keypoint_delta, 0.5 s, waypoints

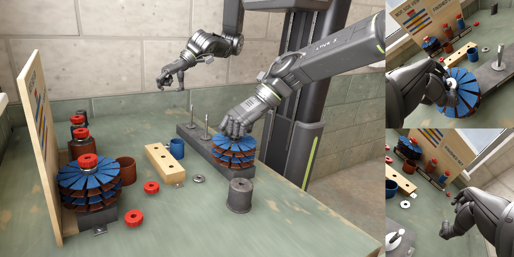R -71 206 796, -16 98 -8, -88 -18 -43, 26, tips 13 13 90, 13 66 91, 5 37 62, -8 34 55, -18 33 50. L 117 256 565, -8 97 22, 92 -2 39, 16, tips 14 -18 90, 15 -57 92, 5 -37 56, -8 -35 49, -18 -34 45. Base. Camera 358, 1 39 92, 100 -4 0

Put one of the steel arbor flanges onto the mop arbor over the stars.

R500500500504501502496499498i500500500m500500500r500500500l501500499 L500507500496499498504499502t500499499i501504499m500500500r500500500l500500500 B500500500
